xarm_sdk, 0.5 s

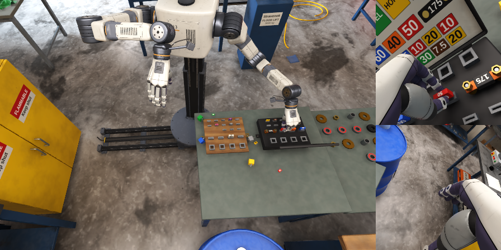R 520 18 1380, 0 0 -100, 100 0 0, 96, tips 15 -12 123, 21 106 124, 4 106 125, -13 107 122, -28 104 102. L 331 619 962, 8 3 -100, -94 -32 -8, 0, tips 16 -37 124, 17 -56 125, 7 -45 63, -10 -43 56, -22 -41 51. Base. Camera 1008 240 2019, -48 -14 -86, -22 98 -4
right.set_servo_cartesian([520.5, 18.3, 1379.5, -180.0, 0.0, 89.9])
right.set_gripper_position(850)
right.move_thumb(15.0, -12.0, 123.1)
right.move_index(21.1, 105.6, 124.2)
right.move_middle(4.0, 106.3, 125.3)
right.move_ring(-12.5, 106.7, 121.6)
right.move_little(-28.1, 104.4, 102.2)
left.set_servo_cartesian([331.3, 619.4, 961.7, -175.2, 0.4, -71.4])
left.set_gripper_position(0)
left.move_thumb(16.1, -37.2, 123.5)
left.move_index(16.7, -56.5, 125.2)
left.move_middle(6.5, -45.1, 62.9)
left.move_ring(-10.0, -43.2, 55.8)
left.move_little(-21.8, -41.4, 50.7)
base.move(0.0, 0.0, 0.0)

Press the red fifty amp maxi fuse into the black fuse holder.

right.set_servo_cartesian([520.6, 18.7, 1379.7, -180.0, 0.0, 89.9])
left.set_servo_cartesian([331.3, 619.4, 959.4, -175.3, 0.3, -71.4])
left.set_gripper_position(95)
left.move_thumb(15.7, -28.9, 123.6)
left.move_index(15.1, -65.0, 125.3)
left.move_middle(6.6, -44.3, 68.1)
left.move_ring(-10.0, -41.0, 61.2)
left.move_little(-21.3, -39.9, 55.5)
